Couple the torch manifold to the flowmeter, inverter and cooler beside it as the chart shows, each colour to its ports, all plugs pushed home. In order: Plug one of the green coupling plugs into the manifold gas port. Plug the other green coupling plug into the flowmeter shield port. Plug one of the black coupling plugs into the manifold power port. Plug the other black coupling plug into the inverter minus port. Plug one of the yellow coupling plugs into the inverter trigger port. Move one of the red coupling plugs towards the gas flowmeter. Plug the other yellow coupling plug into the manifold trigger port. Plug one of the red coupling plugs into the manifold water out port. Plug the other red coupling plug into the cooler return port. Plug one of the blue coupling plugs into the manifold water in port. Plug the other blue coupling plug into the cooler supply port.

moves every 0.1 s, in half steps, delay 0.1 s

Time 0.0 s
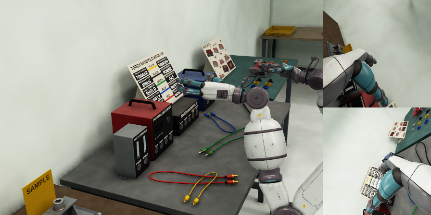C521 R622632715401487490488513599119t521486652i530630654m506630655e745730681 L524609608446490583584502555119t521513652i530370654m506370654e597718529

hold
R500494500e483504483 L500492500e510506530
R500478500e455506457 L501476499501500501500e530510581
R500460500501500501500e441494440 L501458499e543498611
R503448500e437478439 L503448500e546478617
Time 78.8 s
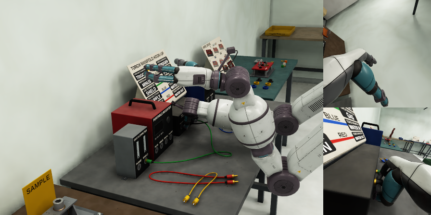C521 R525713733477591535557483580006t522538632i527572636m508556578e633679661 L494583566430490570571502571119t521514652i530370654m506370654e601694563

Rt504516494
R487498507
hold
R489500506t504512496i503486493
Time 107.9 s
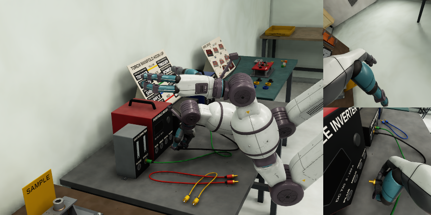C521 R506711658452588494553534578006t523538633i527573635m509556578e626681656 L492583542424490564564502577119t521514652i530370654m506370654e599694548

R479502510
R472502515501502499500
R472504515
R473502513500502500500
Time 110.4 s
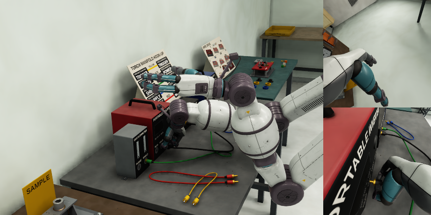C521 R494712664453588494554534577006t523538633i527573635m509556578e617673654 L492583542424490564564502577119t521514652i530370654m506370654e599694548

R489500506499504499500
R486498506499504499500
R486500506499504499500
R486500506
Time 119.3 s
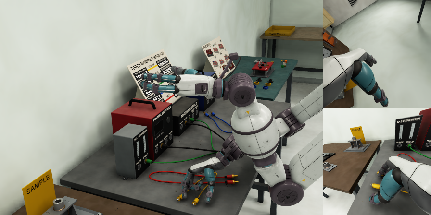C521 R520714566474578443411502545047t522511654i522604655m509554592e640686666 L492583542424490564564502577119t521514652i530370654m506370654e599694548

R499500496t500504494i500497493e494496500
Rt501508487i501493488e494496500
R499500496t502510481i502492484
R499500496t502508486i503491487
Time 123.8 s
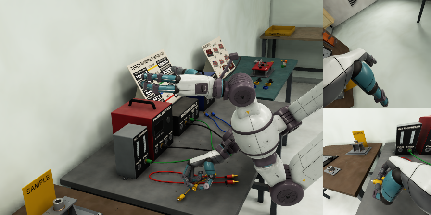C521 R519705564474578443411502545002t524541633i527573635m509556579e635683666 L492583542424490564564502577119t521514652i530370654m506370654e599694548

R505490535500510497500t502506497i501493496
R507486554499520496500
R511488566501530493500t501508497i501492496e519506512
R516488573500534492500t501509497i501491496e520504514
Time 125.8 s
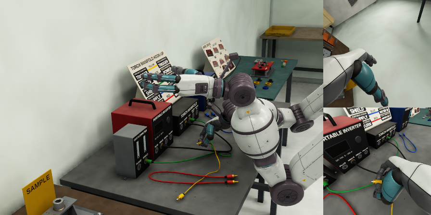C521 R533700647449584480505526596000t523543632i530571635m509556579e656687680 L492583542424490564564502577119t521514652i530370654m506370654e599694548

R490510574494536497500e489498492
R483514570493534496500e483498489
R477518567493534496500e476498485
R470518563494534497500t505516492e469496481
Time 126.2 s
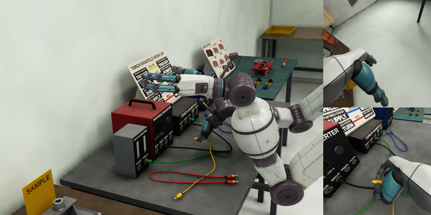C521 R531703664447584489530531590000t523543632i530571635m509556579e653686678 L492583542424490564564502577119t521514652i530370654m506370654e599694548

R464518557494534500500e463492478
R456522552497526500500e460488484
R450520546497516500500
R457518536500508500500
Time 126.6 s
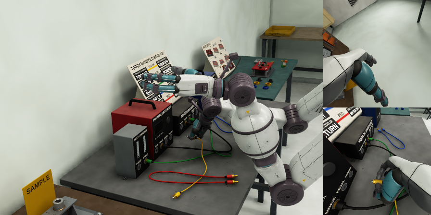C521 R524707675446584497548534581000t524543632i530571635m509556579e647685675 L492583542424490564564502577119t521514652i530370654m506370654e599694548

R467512523
R482506510
hold
Rt505515493i500486492m500500499
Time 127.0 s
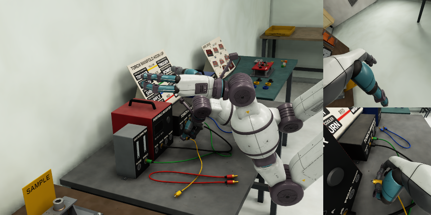C521 R516710681446584498551534579000t524543632i530571635m509556579e641682673 L492583542424490564564502577119t521514652i530370654m506370654e599694548

Rt504511496i499490495
Rt504507497i500493497
Ri501493497
hold
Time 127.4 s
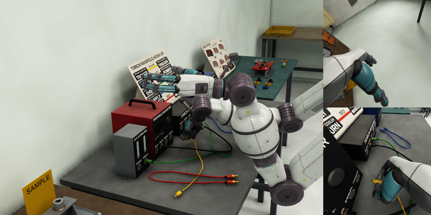C521 R516710681446584498551534579001t525542633i527572635m509556578e641683673 L492583542424490564564502577119t521514652i530370654m506370654e599694548

hold
hold
hold
R490504507500496503500
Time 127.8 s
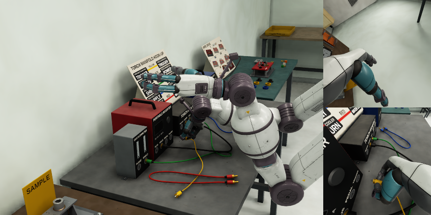C521 R516710681446584498551534579002t526542633i527572636m509556578e641683673 L492583542424490564564502577119t521514652i530370654m506370654e599694548

R478506515501492504500
R471506519503488506500t501509497i502492496
R469504518503486506500t501510496i502490495e497488514
R475506517503490506500t501512495i502488494e497488514
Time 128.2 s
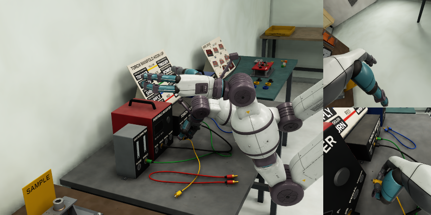C521 R511711683444583496544534583002t526542633i527572636m509556578e640681675 L492583542424490564564502577119t521514652i530370654m506370654e599694548

R479502513501494504500t501514494i502487493
R489500506t502515493i503485492
Ri503486492
Rt502510496i502490495
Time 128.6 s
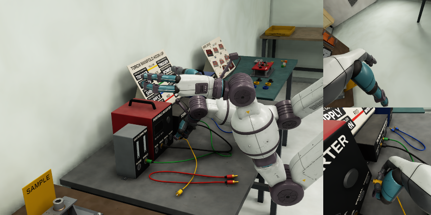C521 R508711686443582494540534585001t525542633i527572636m509556578e640679676 L492583542424490564564502577119t521514652i530370654m506370654e599694548

Rt501507497i501493496
hold
Ri501492496
hold
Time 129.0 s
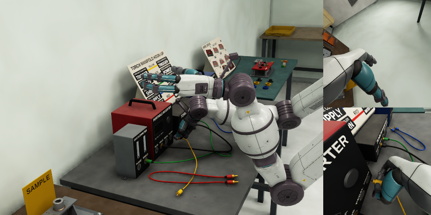C521 R508711686442582494540534585001t525542633i527572636m509556578e640680676 L492583542424490564564502577119t521514652i530370654m506370654e599694548

hold
R493500504
R486500509
R483500509
R487502507
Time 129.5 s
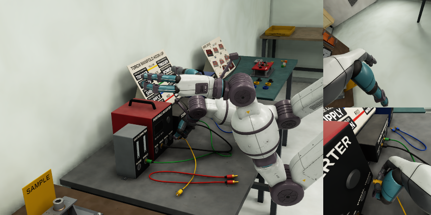C521 R506711687443582494540534585002t525542633i527572636m509556578e638678675 L492583542424490564564502577119t521514652i530370654m506370654e599694548

R493500504
R497498503
Rt501508497i502491495
Rt501510496i502489494
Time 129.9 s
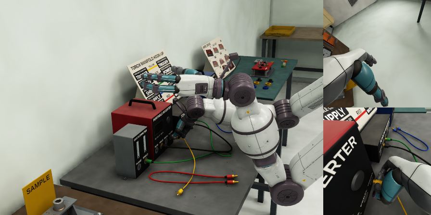C521 R505712687443582494540534585001t525542633i527572636m509556578e637678675 L492583542424490564564502577119t521514652i530370654m506370654e599694548

Rt501512495i502488493
Rt502513494i503486492
R497500500t502516493i503484491
R494500500500502500500
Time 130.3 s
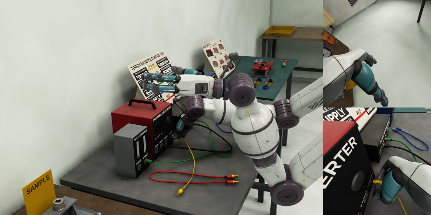C521 R505712688442582494540534585001t524542633i527572635m509556578e637678675 L492583542424490564564502577119t521514652i530370654m506370654e599694548

R489498500500506497500i503484491
R486498500499508496500
R484498502497508497500
R484500502499508499500
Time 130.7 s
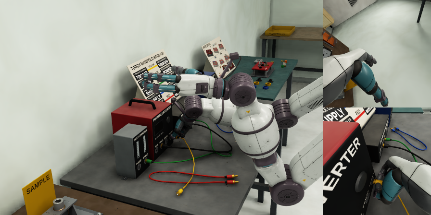C521 R503711688444583496545534582000t523543632i527572635m509556578e634677673 L492583542424490564564502577119t521514652i530370654m506370654e599694548

R482500502
R480500503501502499500
R482500505
hold
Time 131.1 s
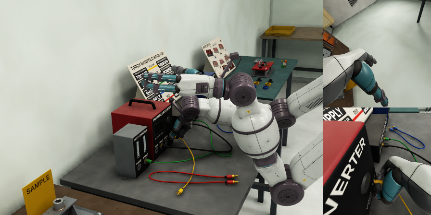C521 R502712688444583498548534581000t522543632i527572635m509556578e632676672 L493583542424490564564502577119t521514652i530370654m506370654e599694548

hold
hold
R494500500t504511495i503487494
R501500499t502504498i501495498
R500500497t499500500i499500500
